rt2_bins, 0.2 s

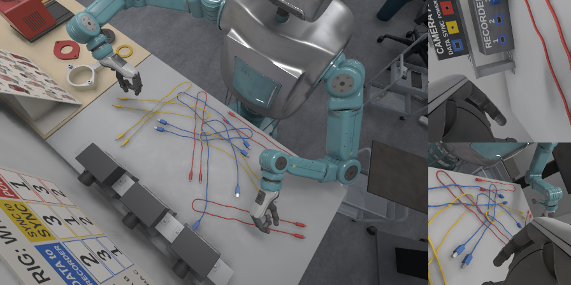R 483 -322 179, 29 10 -95, -35 94 0, 14, tips 15 26 125, 16 67 125, 6 43 74. L 535 346 104, 20 80 -56, -97 24 1, 12, tips 15 -28 124, 15 -65 126, 7 -44 74. Base. Camera 659 174 809, -31 -20 -93, -62 78 4

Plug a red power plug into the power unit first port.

0 128 128 128 128 128 128 217 128 128 128 128 128 128 128 128 128 111 154 120 129 127 174 224 128 128 128 128 128 128 128 128 128 128 128 128
